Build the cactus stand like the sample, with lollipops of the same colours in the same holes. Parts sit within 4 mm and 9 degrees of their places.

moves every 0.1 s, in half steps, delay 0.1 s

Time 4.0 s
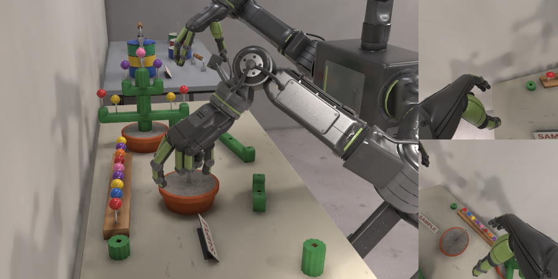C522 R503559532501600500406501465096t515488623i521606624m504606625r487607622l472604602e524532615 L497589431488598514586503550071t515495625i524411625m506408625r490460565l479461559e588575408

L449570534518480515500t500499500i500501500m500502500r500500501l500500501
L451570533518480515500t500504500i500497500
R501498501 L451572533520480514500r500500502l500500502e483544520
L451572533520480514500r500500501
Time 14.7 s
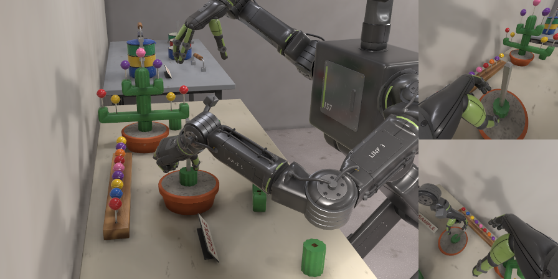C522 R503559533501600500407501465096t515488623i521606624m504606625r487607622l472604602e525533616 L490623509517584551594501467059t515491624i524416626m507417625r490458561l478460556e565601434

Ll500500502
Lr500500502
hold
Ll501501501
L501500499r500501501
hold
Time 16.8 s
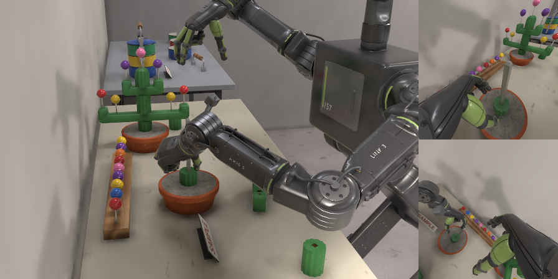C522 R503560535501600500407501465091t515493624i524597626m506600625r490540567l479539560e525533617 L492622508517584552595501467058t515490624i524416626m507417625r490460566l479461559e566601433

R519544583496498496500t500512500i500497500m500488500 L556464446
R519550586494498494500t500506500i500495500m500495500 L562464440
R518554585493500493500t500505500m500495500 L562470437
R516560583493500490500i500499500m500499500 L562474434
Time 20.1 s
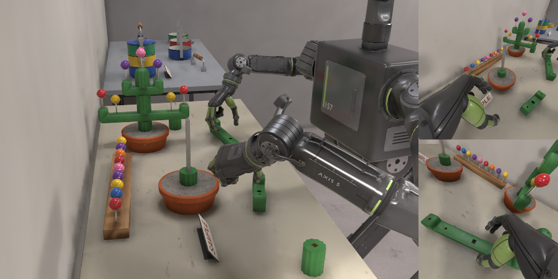C522 R520638619525594477410514459061t515509624i524585626m506584625r490540566l479539560e603595655 L526610472517584552594501467058t515490624i524416626m507417625r490460566l479461559e604594406

R511544486t500504500i500495500m500495500
R508534489t500504500i500495500m500495500
R507522493t500504500i500495500m500495500
R503510497t500504500i500495500m500495500
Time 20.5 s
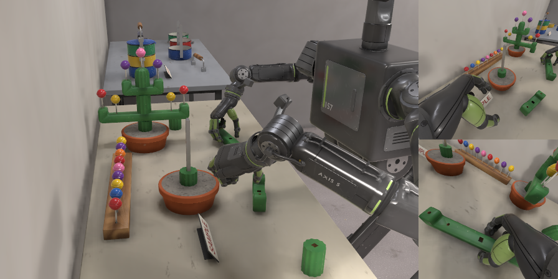C522 R522648616525594477410514459046t515515624i524577626m506576625r490540566l479539560e605597654 L526610472517584552594501467058t515490624i524416626m507417625r490460566l479461559e604594406

Rt500504500i500494500m500495500
Rt500504500i500494500m500495500
Rt500504500i500494500m500495500
Rt500504500i500494500m500495500
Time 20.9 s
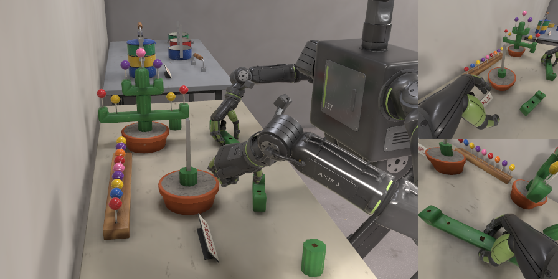C522 R523649616525594477410514459036t515520624i524570626m506571626r490540566l479539560e605597654 L526610472517584552595501467058t515490624i524416626m507417625r490460566l479461559e604594406

Rt500505500i500494500m501500500
Rt500502499i500498499m500499499
Rt500508498i499497498m500496498r500500498l500500499
Rt501513497i499494498m500493498r500500497l501500497
Rt501515497i499493498m500493498
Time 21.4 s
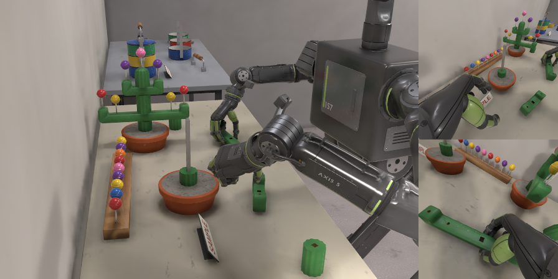C522 R523649616525594477410514459032t515521624i524568625m506569625r490540566l479539560e605597654 L526610472517584552595501467058t515490624i524416626m507417625r490460566l479461559e604594406

Rr500500497l501501497
Ri499493498r500500497l501500497
hold
Rr500500497l500500498
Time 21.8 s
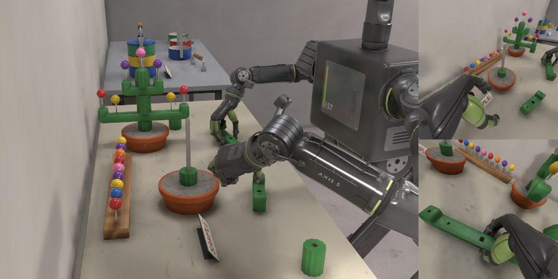C522 R523649616525594477410514459030t515523624i524567625m506568625r490540562l479540556e605597654 L526610472517584552595501467058t515490624i524416626m507417625r490460566l479461559e604594406

hold
Rr500501497l500500498
hold
R500496497i499493499r500501498l500501498
R501488499
R500476497
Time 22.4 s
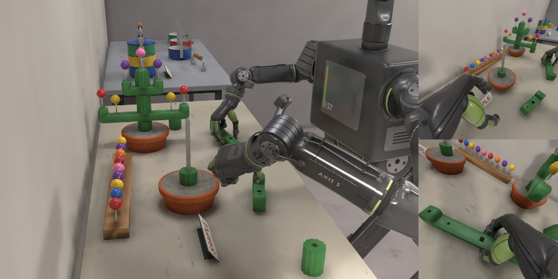C522 R523649616525594477410514459030t515523624i524567625m506568625r491541558l479539553e605597654 L526610472517584552595501467058t515490624i524416626m507417625r490460566l479461559e604594406

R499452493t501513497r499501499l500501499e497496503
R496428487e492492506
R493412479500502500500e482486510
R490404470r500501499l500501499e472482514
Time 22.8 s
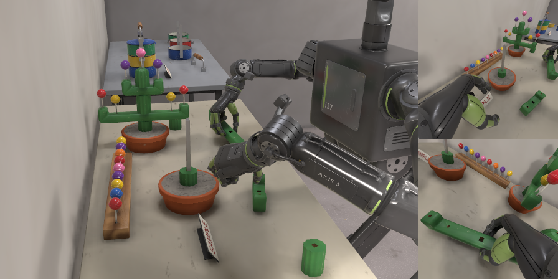C522 R522642615525594477410514460030t515523624i523567626m506568625r490541557l478541552e604596654 L526610472517584552595501467058t515490624i524416626m507417625r490460566l479461559e604594406

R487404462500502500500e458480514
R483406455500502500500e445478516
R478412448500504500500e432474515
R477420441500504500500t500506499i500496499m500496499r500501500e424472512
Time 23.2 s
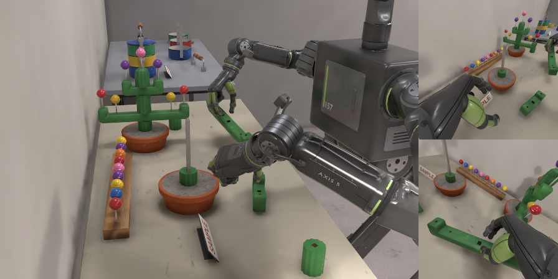C522 R519621608524594477409513461022t515528623i523564625m506565624r490542556l478542551e596591657 L526610472517584552595501467058t515490624i524416626m507417625r490460566l479461559e604594406

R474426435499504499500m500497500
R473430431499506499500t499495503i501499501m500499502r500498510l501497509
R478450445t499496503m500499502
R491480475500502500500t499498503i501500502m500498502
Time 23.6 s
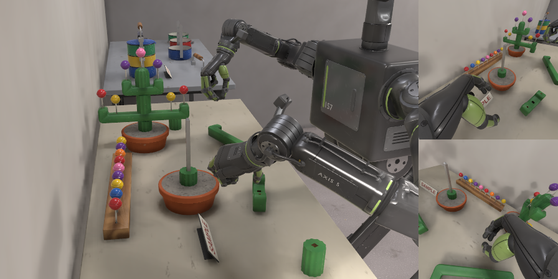C522 R514604595523594476408514464007t516537621i523558624m506560623r490543556l478542551e577583659 L526610472517584552594501467058t515490624i524416626m507417625r490460566l479461559e604594406

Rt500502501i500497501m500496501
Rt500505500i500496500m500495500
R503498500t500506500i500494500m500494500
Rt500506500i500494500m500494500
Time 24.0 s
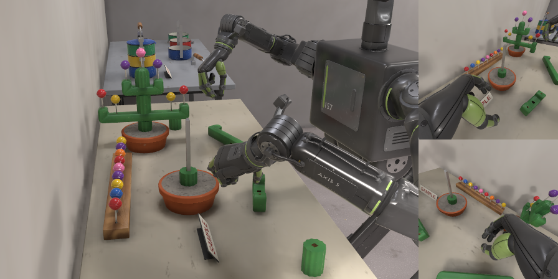C522 R512600589523594475407514465007t515534625i524557626m506557626r490540566l479539559e574581659 L526610472517584552594501467058t515490624i524416626m507417625r490460566l479461559e604594406

Rt500505500i500495500
Rt500505500 B495497497
Rt500505498i499496498m500497498 B484492491
Rt501509497i499495498m500495498r500500498l500500498 B471485484
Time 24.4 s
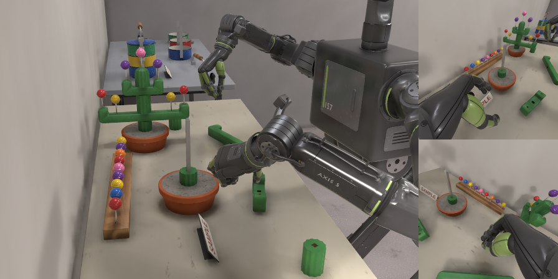C522 R512600590523594475407514466000t515540625i524551626m506551626r490540566l479539559e575581660 L525611472517584552594501467058t515490624i524416626m507417625r490460566l479461559e604594406

Rt501510496i498495498m500495497r500500497l501500497 B460480479
Rt500504499i499498499m500498499 B452476475
Rr500500497l501501497 B448474472
Rr500500497 B448474472
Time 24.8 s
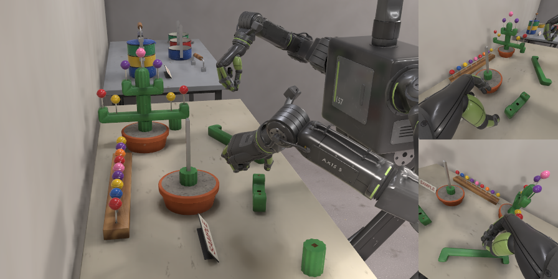C522 R529600609521594474405513471000t515542624i523550625m507550625r490540563l479539557e595581675 L535610491520584550592501461058t515490624i524416626m507417625r490460566l479461559e609594420

Rr500501498l500501498 B452476474
R497498494 B460480478
B470485483
B483492491
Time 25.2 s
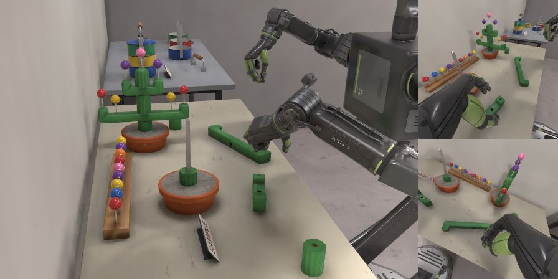C522 R549600631519594472403513478000t515542624i523550625m507550625r490541561l479540555e622581693 L547610513523584549589501455058t515490624i524416626m507417625r490460566l479461559e616594438

hold
hold
hold
hold
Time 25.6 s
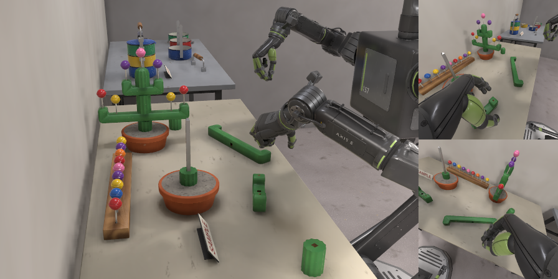C522 R556600637519594472403513480000t515542624i523550625m507550625r490541561l479540555e627581697 L551610519525584548588501453058t515490624i524416626m507417625r490460566l479461559e618594441

hold
hold
hold
hold
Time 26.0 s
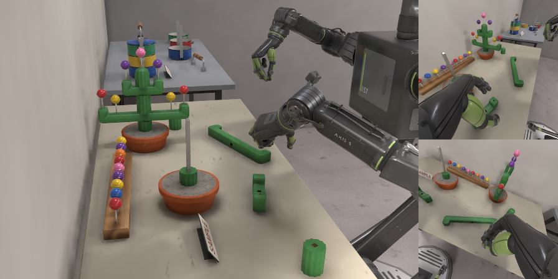C522 R556600637519594472403513480000t515542624i523550625m507550625r490541561l479540555e628581696 L551610519525584548588501453058t515490624i524416626m507417625r490460566l479461559e618594441

L503502531494502506500t500502500i500498500m500498500
L509504565487506510500
L512504582482510516500
L511508583476512521500
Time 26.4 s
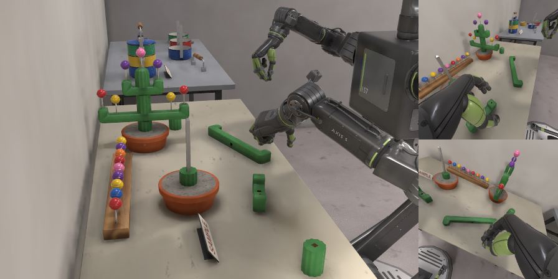C522 R556600637519594472403514480000t515542624i523550625m507550625r490541561l479540555e628581697 L552611526523587544587502451061t515491624i524415626m507415625r490460566l479461559e614595443

L510512578475514523500
L512514571475514523500
L513514566475514523500
L512516565475512523500
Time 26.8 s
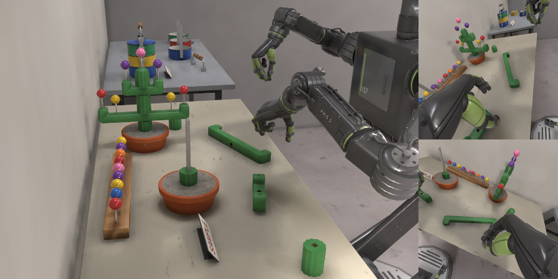C522 R556600637519594472403514480000t515542624i523550625m507550625r490541561l479540555e628581697 L553614543511596525581506441062t515492624i524415626m507415625r490460566l479461559e600595452

L510518564475512523500
L512520562473514521500
L512524562473514521500
L512526565475514523500
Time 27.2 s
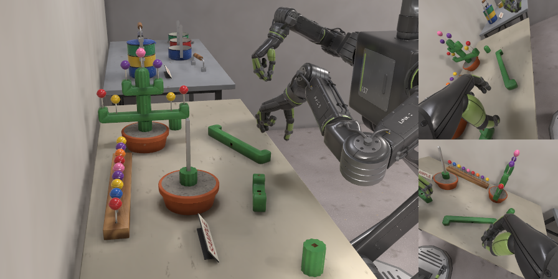C522 R556600637519594472403514480000t515542624i523550625m507550625r490541561l479540555e628581697 L555618555498600507574506433062t515492624i524415626m507415625r490460566l479461559e588594466

L512530568475514523500
L512534571475514523500
L513540575475514523500
L513544578476512521500
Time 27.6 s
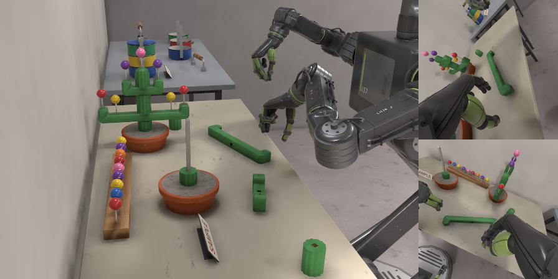C522 R556600637519594472403514480000t515542624i523550625m507550625r490541561l479540555e628581697 L557625571479597486564503424062t515492624i524415626m507415625r490460566l479461559e578594484

L512542571482508516500
L509534554492506509500e492504568
L506518528
L503504506501500501500
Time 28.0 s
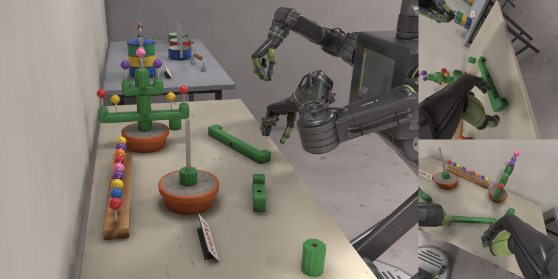C522 R556600638519594472403514480000t515542624i523550625m507550625r490541561l479540555e628581697 L558634586466591475559500419062t515492624i524415626m507415625r490460566l479461559e574595503

hold
L501498499500500500500
hold
hold
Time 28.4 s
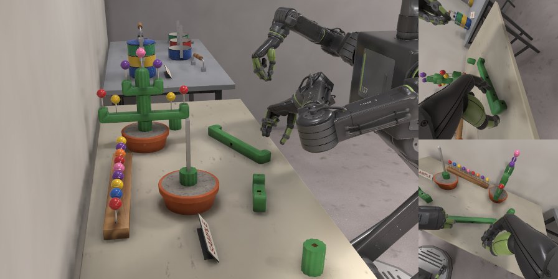C522 R556600637519594472403514480000t515542624i523550625m507550625r490541561l479540555e628581697 L559635587466591475559500419062t515492624i524415626m507415625r490460566l479461559e573595504

L489524492t500494500i500504500m500505500
L476550485
L476554482i500504500m500505500
L483544486t500496500i500504500m500505500
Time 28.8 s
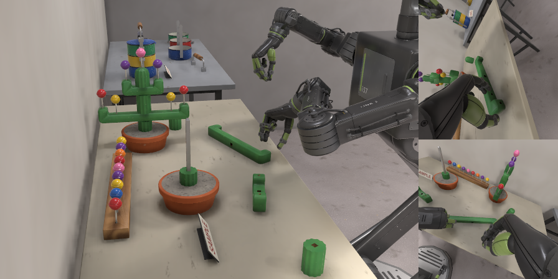C522 R556600637519594472403513480000t515542624i523550625m507550625r490541561l479540555e628581697 L557639586466591475559500419058t515489624i524416626m507417625r490460566l479461559e575598502

L490532490t500496500i500505500m500505500
L493520493i500505500m500505500
L496508496t500496500i500505500m500505500
Lt500496500i500506500m500505500
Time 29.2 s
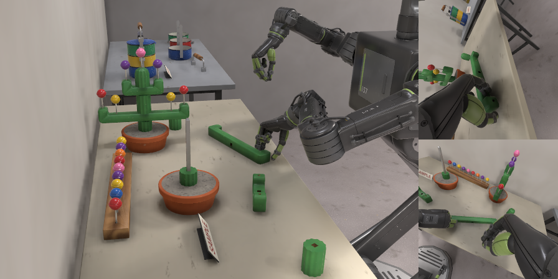C522 R556600637519594472403514480000t515542624i523550625m507550625r490541561l479540555e628581697 L553648584466591475559500419046t515484624i523422626m507423625r490460566l479461559e576601499

Lt500496500i500506500m500505500
Lt500496500i500506500m500505500
Lt500496500i500506500m500505500
Lt500496500i500506500m500505500
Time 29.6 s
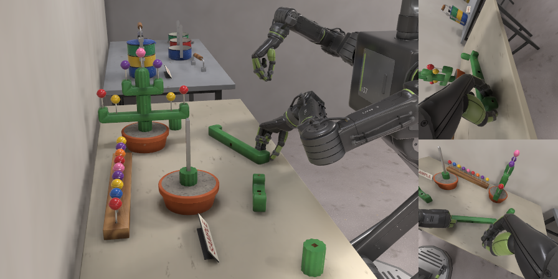C522 R556600637519594472403514480000t515542624i523550625m507550625r490541561l479540555e628581697 L553649584466591475559500419035t515479624i523429626m507430625r490460566l479461559e576601499

Lt500496500i500506500m500505500
Lt500498499i500502499m499501499
Lt501491498i499504498m499503498r500500499l500500499
Lt501484496i499507497m499506497r500500497l501500497
Lt502482496i499508498m500508498
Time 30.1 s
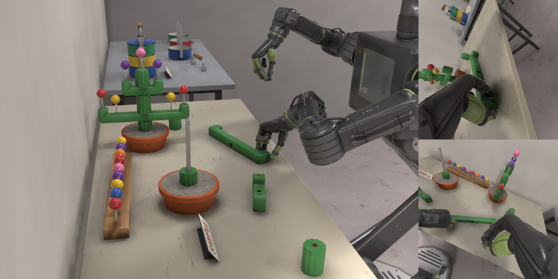C522 R556600637519594472403514480000t515542624i523550625m507550625r490541561l479540555e628581697 L553649584466591475559500419029t515477624i524434625m506433625r490460566l479461559e576601499

Lt501485497m500506498r500500497
L501498499m500506498r500500497l501500498
Lt501486497l500500498
Lr500500497l500500498
Lm500507498r500499497l500500498
Lt501485496l500499498
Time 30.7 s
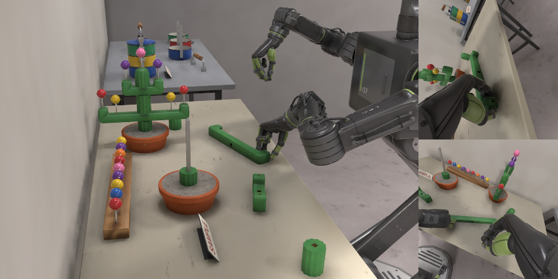C522 R556600637519594472403514480000t515542624i523550625m507550625r490541561l479540555e628581697 L553649583466591475559500419027t515476624i524434625m506433625r490460560l479461554e576601499

Lt501484496i499508498r500499497l500499498
Lr500499498
Ll500499498
Li499509498m499508497r500499499
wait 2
L501486499t502483496r499498499l500499500
L501474499501502499500
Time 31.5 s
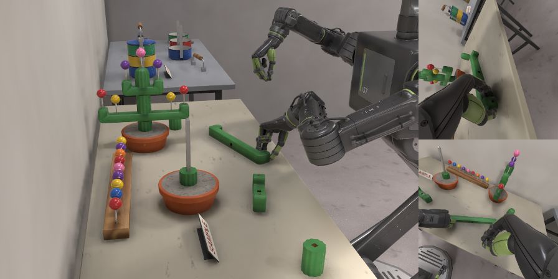C522 R556600637519594472403514480000t515542624i523550625m507550625r490541561l479540555e628581697 L553649584466591475559500419027t515476624i524434626m506433625r490458556l478459551e576601499

L499476496507502490500
L494484492513500482500
L490488490518498476500e504494467
L490490490522500472500
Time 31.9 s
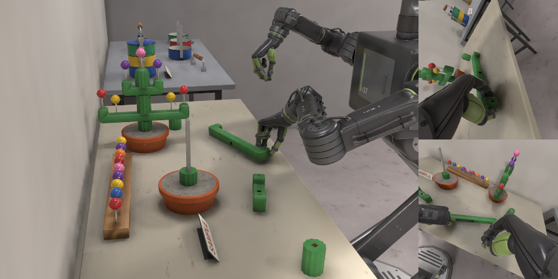C522 R556600637519594472403514480000t515542624i523550625m507550625r490541561l479540555e628581697 L553645583470593479558500418027t515476624i524434626m506433625r489457556l478458551e576600496

L490490493524500470500
L491492492522500469500
L491492492522500469500
L491492492524500470500
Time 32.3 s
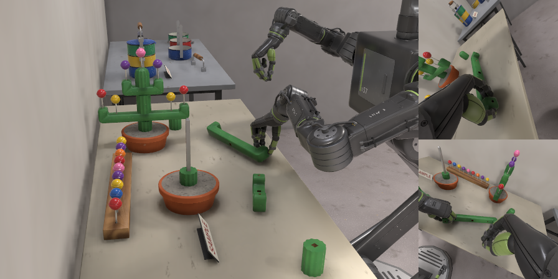C522 R556600637519594472403514480000t515542624i523550625m507550625r490541561l479540555e628581697 L551644582492599494558500419027t515476624i524434626m506433625r489457556l478458551e578600489

L493494493524500470500
L493496493522500469500
L491496492521500470500
L491496492521500470500
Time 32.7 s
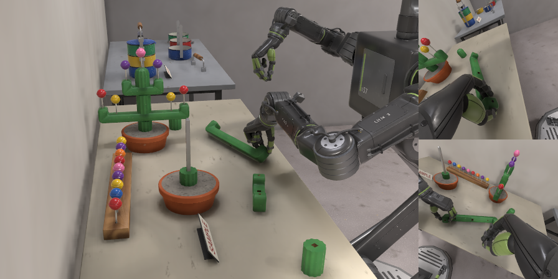C522 R556600637519594472403514480000t515542624i523550625m507550625r490541561l479540555e628581697 L550643581515598511558500419027t516476624i524434626m506433625r489457556l478458551e581603484

L493496493524500470500
L493496493524500470500
L493498493522502469500
L494498494522502469500
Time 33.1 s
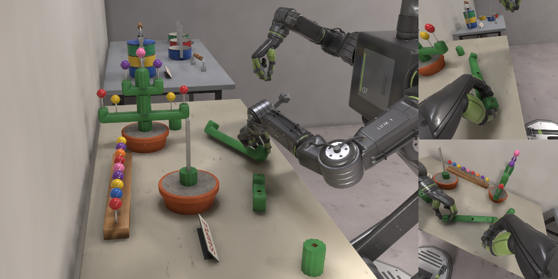C522 R556600637519594472403514480000t515542624i523550625m507550625r490541561l479540555e628581697 L549642581537589527559500419027t516476624i524434626m506434625r489457556l478458551e584608483

L494498494522500469500
L494498492522500469500t499483496m500506498
L494498492521502470500
L493500493522502472500
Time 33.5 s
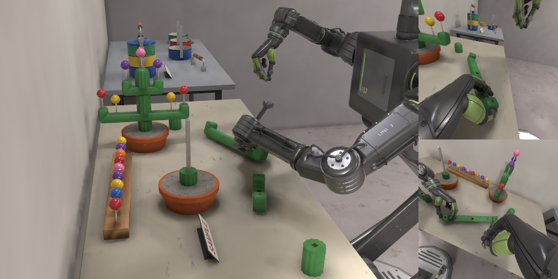C522 R556600637519594472403514480000t515542624i523550625m507550625r490541561l479540555e628581697 L548642580559569542559500419027t516476624i524434626m506434625r489457556l478458551e586613487

L493500493518500476500
L496500493513500482500
L497498494507500490500t503485496i499504499m500509497
hold
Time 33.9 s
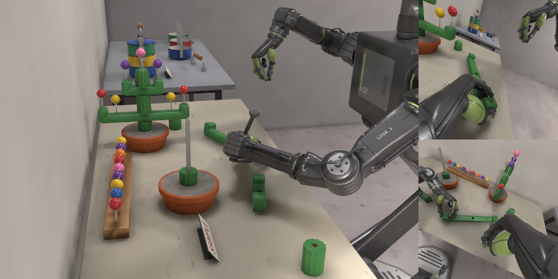C522 R556600637519594472403514480000t515542624i523550625m507550625r490541561l479540555e628581697 L546641579570551550558500419024t513475624i524437625m506433625r489457556l478458551e587617491

hold
L503504500
L503512500
L501514499499500499500
